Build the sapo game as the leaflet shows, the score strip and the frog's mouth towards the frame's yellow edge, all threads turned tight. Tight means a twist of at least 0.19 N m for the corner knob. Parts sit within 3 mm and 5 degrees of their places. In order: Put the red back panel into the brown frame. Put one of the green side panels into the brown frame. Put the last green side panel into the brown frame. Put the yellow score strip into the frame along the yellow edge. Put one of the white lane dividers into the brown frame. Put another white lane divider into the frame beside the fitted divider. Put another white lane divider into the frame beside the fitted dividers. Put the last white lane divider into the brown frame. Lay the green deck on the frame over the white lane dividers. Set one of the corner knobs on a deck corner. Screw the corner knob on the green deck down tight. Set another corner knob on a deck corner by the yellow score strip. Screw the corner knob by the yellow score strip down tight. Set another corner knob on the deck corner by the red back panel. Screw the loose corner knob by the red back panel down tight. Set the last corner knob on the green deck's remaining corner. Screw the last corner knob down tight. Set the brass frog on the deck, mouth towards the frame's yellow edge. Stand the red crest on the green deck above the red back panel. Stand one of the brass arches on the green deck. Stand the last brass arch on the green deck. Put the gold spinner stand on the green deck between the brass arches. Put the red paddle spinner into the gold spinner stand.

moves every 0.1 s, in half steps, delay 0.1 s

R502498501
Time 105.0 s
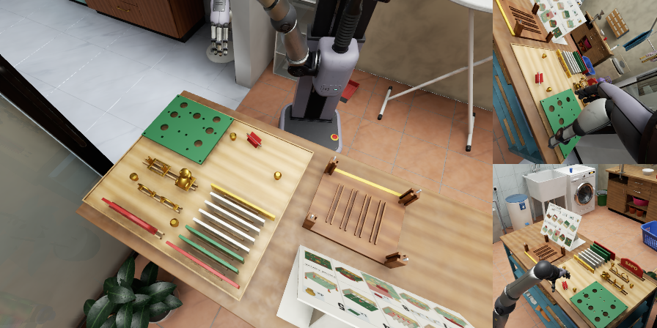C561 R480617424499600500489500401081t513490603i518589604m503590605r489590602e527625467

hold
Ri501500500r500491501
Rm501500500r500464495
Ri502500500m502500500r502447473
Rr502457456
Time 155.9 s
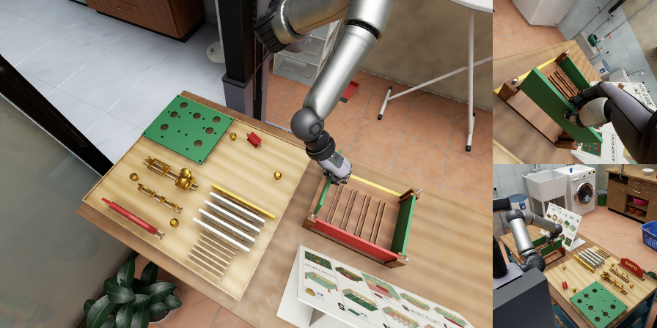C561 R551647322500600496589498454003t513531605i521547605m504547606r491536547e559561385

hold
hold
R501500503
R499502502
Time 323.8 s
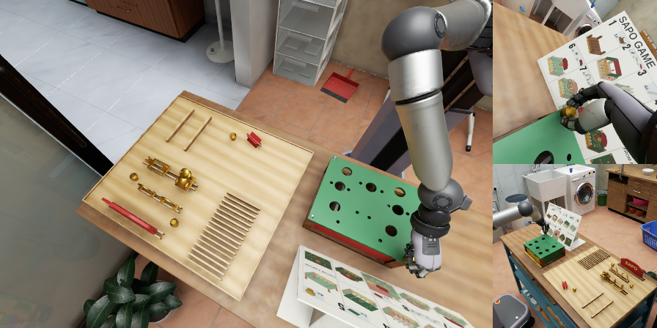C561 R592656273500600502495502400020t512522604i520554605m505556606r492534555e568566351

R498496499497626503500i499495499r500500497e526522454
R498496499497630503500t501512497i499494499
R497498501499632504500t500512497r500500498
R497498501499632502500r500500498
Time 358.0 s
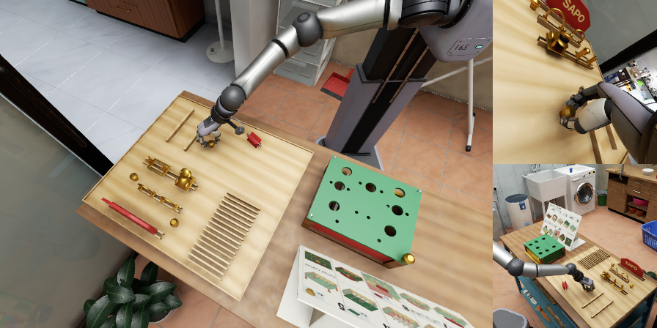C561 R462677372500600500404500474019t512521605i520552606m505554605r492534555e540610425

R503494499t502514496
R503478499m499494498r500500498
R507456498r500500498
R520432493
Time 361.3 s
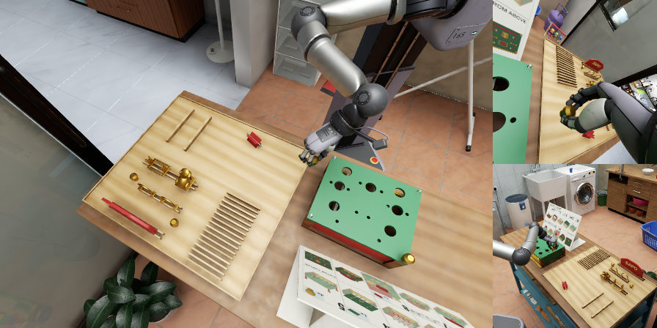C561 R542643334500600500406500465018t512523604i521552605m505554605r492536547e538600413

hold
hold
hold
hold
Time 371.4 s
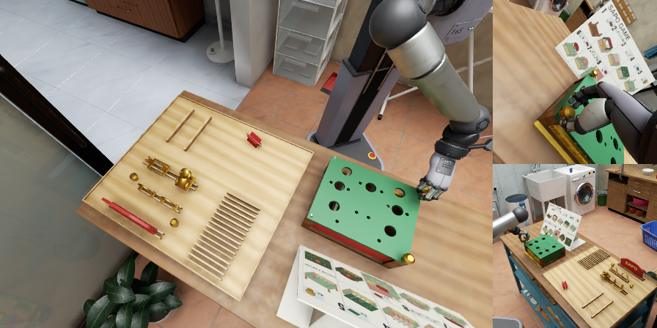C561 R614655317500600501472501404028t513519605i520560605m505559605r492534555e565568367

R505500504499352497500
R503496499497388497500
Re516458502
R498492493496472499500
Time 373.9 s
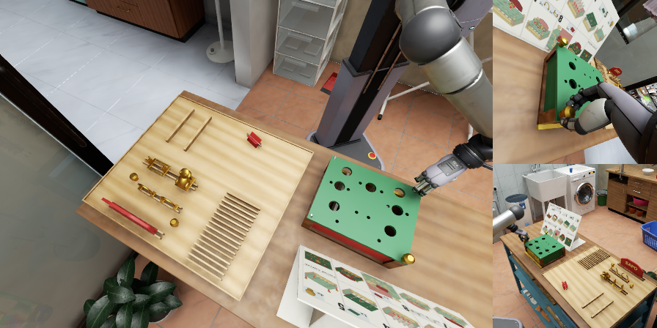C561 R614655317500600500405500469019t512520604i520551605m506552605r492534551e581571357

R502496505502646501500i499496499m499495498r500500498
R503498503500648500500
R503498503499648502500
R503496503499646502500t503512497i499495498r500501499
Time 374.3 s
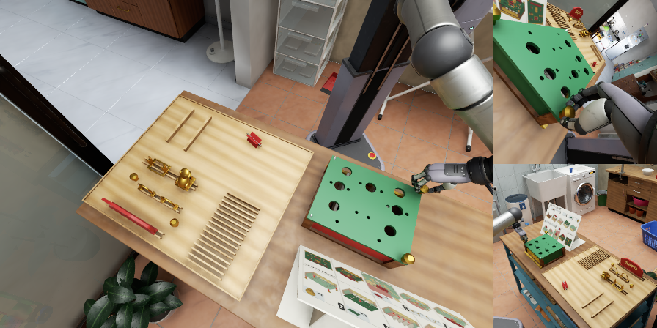C561 R614655317501600500411500545019t512521604i520551605m505553605r492534549e588578353

R503496503500646500500
R503496503500646500500
R503496503502646501500m500494498r500501499
R504496501502646501500
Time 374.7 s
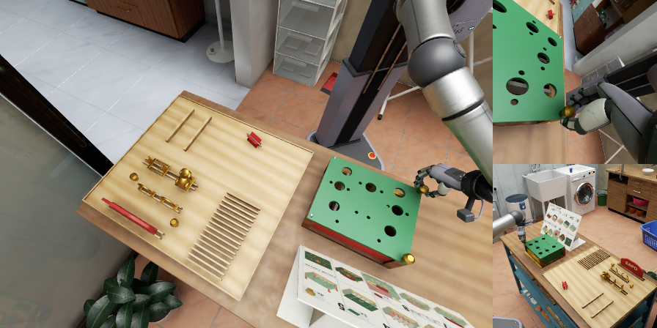C561 R614655318500600500469501595019t512521604i520552605m505553605r492535548e588583353

R504496501502646501500
R504496501500648500500
R504496501500648500500
R504496501500648500500
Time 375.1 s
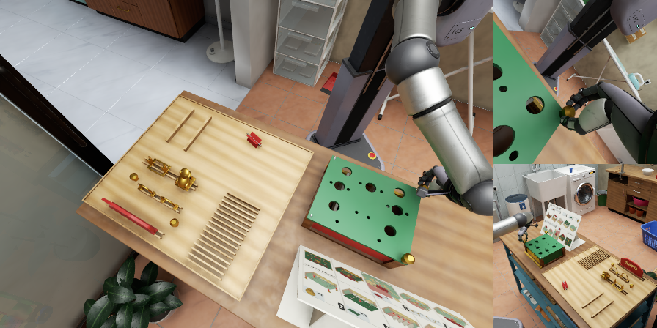C561 R614655318500600500545501589019t513521604i520552605m505553606r492535547e577584357

R504496501501648498500
R504496500501648498500e399490583
R504496500501646498500t500511497r499501499
R503496499500636500500
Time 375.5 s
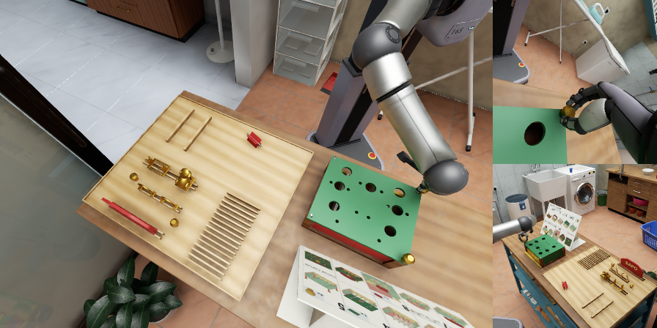C561 R614656318499600500592501539019t513522604i520552605m505553606r492535547e561582367

R504496500498626499500
R504496500497602497500e472458539
R504496501497568497500
hold
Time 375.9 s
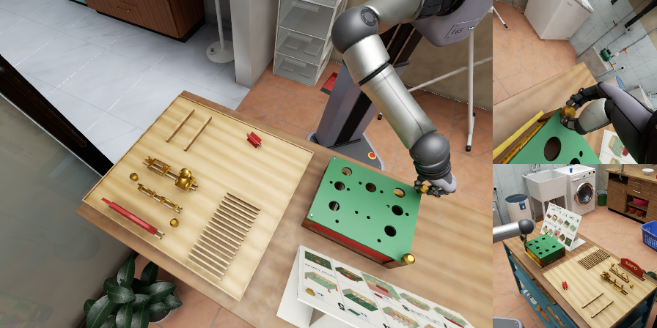C561 R615656317498600501592502462019t512522604i520552605m505553606r491536546e553579376

hold
hold
hold
hold
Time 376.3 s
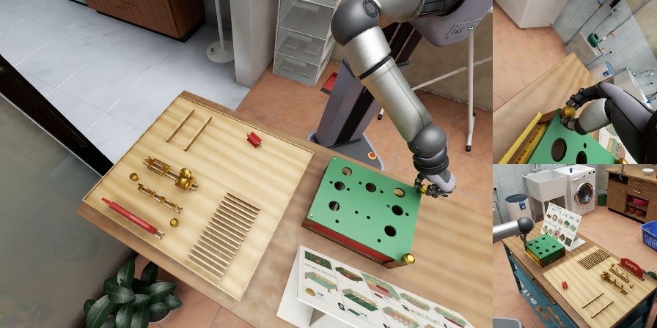C561 R615655317500600500585500448019t512522604i520552605m505553606r491536546e552576377

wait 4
R504494501
hold
hold
hold
R503494503498484499500t501507499i499497500m500496499
R503496503498462499500t500501500i500499500m500499500
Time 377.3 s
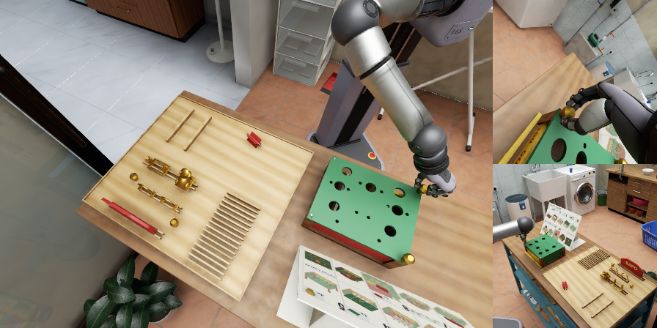C561 R615655317500600500586500448019t512521604i520552605m505553606r491536546e552575377

R501496503500426500500t500499500i500502500m500502500e509538482
R500498504500394500500t500498500i500503500m500503500
R500498504501368498500t499497500i500504500m500504500
R500498504500354496500
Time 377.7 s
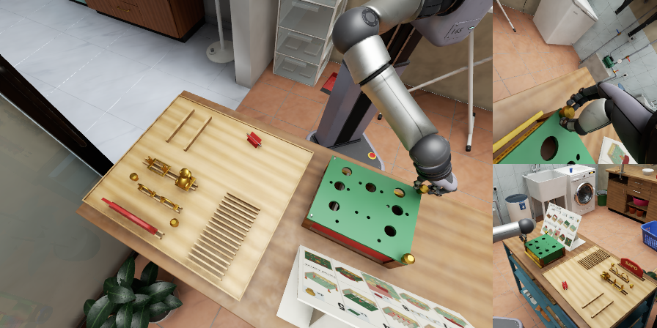C561 R614655317498600500599502484024t512519604i520555606m505555606r491536546e554579375

R503496503500348496500t500500499m500502499
R503496503500348496500t500501500i500503500m500503500r500499502
R503498503501348498500m500503500r500498505
R501498503501348498500m500502500r501498505
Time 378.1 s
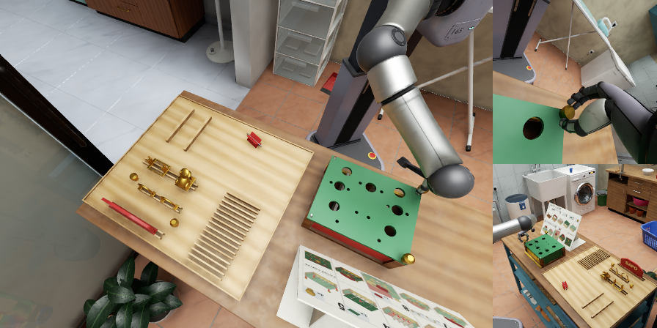C561 R614655318500600499580501560028t512518604i520558606m505559606r491536548e566583364

R501498503500346500500t501501500r501499505
R499498502500346500500r500499504
R497498501499346502500i500501500r500500503
R497498501499346502500r500500502
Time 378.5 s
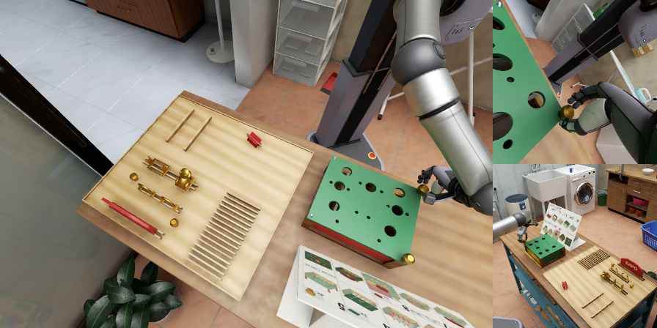C561 R615655318502600500511500599029t513519604i520559606m505560606r492534554e582584355

R498496499499348504500
R498498499499348504500
R498496499499348502500
R500498500499346502500
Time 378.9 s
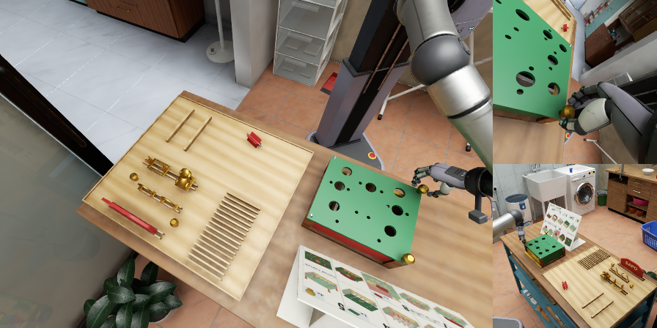C561 R614655318501600500435500576029t513519604i520560606m505560606r492534555e589581353

R500498500500346500500
R502498501500348500500
R502498501500348500500
R504498501500348500500
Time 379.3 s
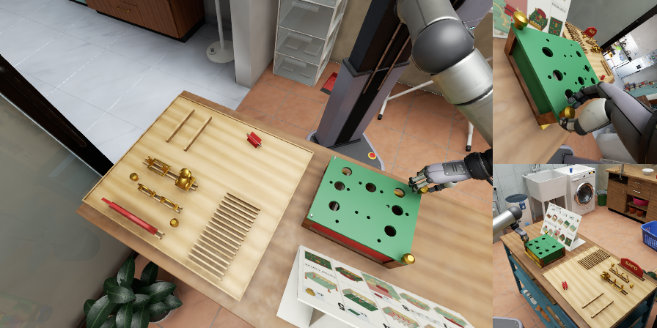C561 R614655317500600500400500504029t513519604i520560606m505560606r492534555e587574354

R503498503500348500500
R505496504498348499500
R505496504498348499500
R505498504498348499500
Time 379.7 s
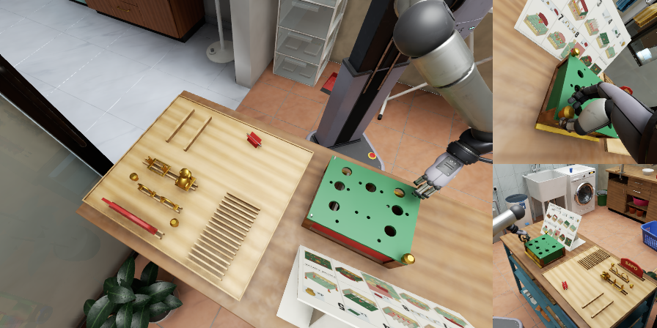C561 R614655317500600501429500430029t513518604i520560606m505560606r492534555e577569360

R505498504498348499500t499501501e398504574
R505498504498348499500
R505498504500350500500t499500500
R505500504499354497500
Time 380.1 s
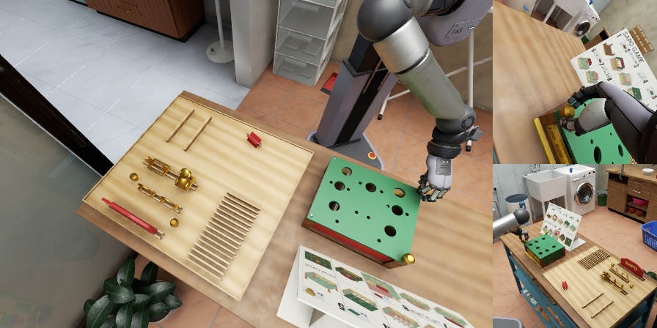C561 R614655317499600501503501400029t512519605i520560606m505560606r492534555e562568370

R502496501497388497500
Re519460501
hold
R499496497
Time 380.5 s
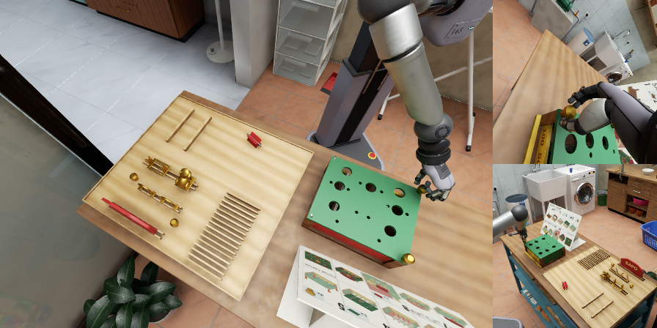C561 R615655318500600500556500417029t512519605i520560606m505560606r492534555e560561374

hold
hold
R502498501499502502500t500503500i500496500m500497500
R502498501499506502500t500505500i500494500m500494500
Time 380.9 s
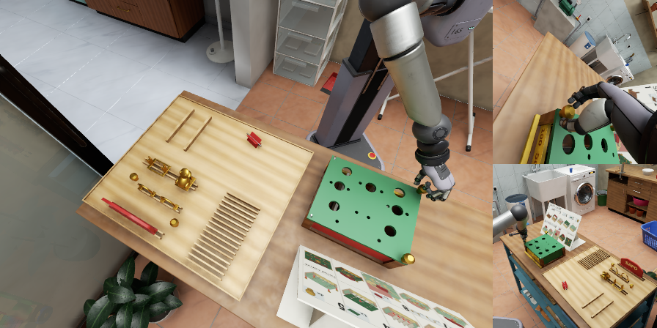C561 R614655317500600500558500419029t512519605i520560606m505560606r492534555e561560374

R502500501500514500500t500505500i500493500
R502500501500524500500t501500500i500493500m500494500
R502500501500546500500m500494500
R502500501500570500500t501505499i499497499m500498499
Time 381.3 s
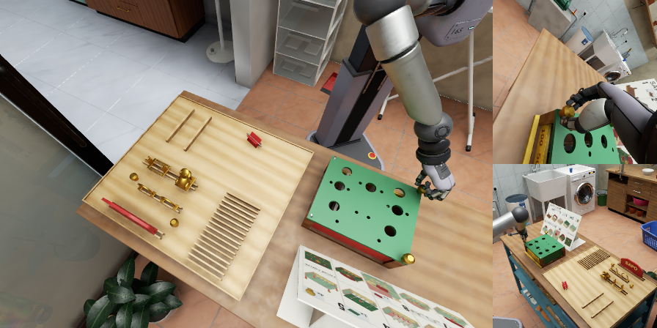C561 R615655317500600500551500414021t512520605i521553606m505554606r492534555e559563374

R499500502500598500500t501511498i499497498m500497498r500500498
R497498501500622500500t501515496i499496498m500496497
R498498499499636502500t501513497i499495498m500494497r500500497e561506442
R499498497499644502500t501511497
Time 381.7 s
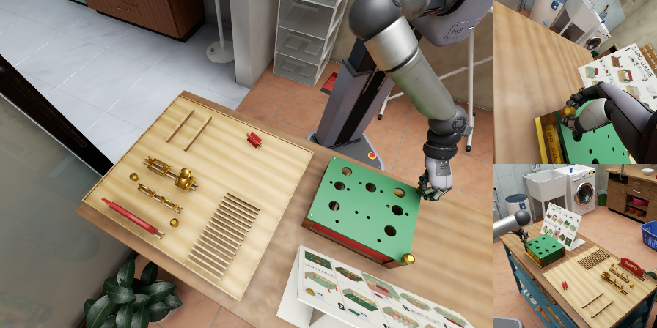C561 R615655317500600501511501401019t513523604i521553606m505555606r492534554e558568373

R498498499499646502500r500500498
R498496499499648504500r500500498
R497498501499648504500e593516444
R499498502499648504500m500496499r500500498
